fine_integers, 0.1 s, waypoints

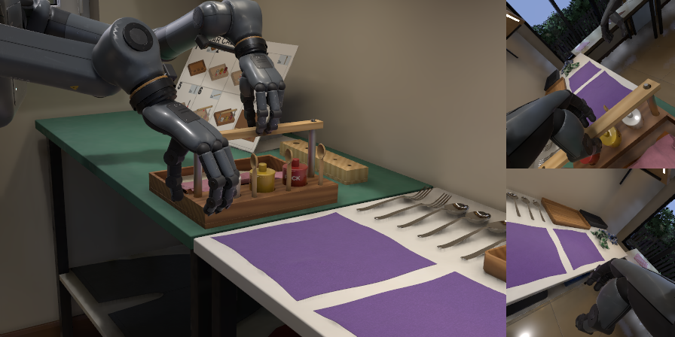R 412 -489 956, 0 -1 -100, 76 -65 0, 55, tips 16 11 124, 27 82 125, 6 83 125, -16 83 121. L 577 -114 966, 1 0 -100, -29 96 0, 30, tips 17 -24 123, 26 -70 124, 6 -70 124, -14 -43 57. Base. Camera 294 -1378 1264, 20 94 -29, 98 -21 2
41244,-48908,95623,28485,13116,-11,5521,1641,1082,12358,2680,8248,12455,560,8257,12473,-1577,8255,12137,57687,-11417,96615,-4574,31011,18,2958,1687,-2408,12279,2565,-7031,12446,560,-7000,12432,-1352,-4258,5717,0,0,0

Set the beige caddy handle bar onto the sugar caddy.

41236,-48916,95621,28485,13116,-9,5497,1653,1109,12360,2635,8271,12455,560,8275,12476,-1534,8278,12138,57650,-11456,97777,-4686,30977,118,3608,1689,-2030,12329,2555,-7323,12447,560,-7311,12430,-1359,-4065,6221,-1,0,5
